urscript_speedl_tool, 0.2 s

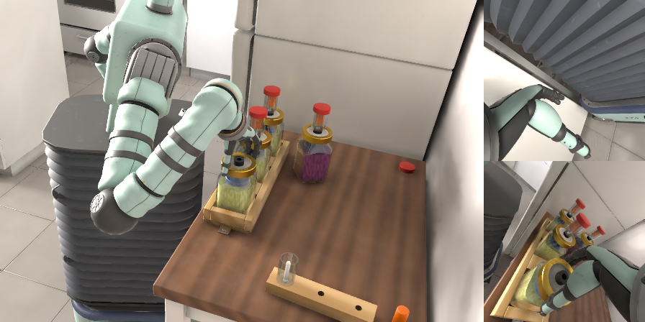R 37 562 850, 0 100 0, 61 0 79, 75, tips 12 -6 104, 18 82 105, 3 82 105. L -207 1008 1489, 0 100 0, -68 0 73, 81, tips 13 10 103, 18 -89 104, 3 -89 105. Base. Camera 1521, 4 55 84, 100 -8 0

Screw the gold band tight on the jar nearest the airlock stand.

speedl(in_tool([0.000, -0.004, -0.031, 0.00, 0.00, -0.88]), a=5) # right
rq_move(0) # right
set_thumb([0.000, -0.006, -0.003]) # right
set_index([0.000, 0.028, -0.005]) # right
set_middle([0.000, 0.028, 0.000]) # right
speedl(in_tool([0.000, 0.000, 0.000, 0.00, 0.00, 0.00]), a=5) # left
rq_move(0) # left
set_thumb([0.000, 0.000, 0.000]) # left
set_index([0.000, 0.000, 0.000]) # left
set_middle([0.000, 0.000, 0.000]) # left
set_base([0.000, 0.000, 0.00])
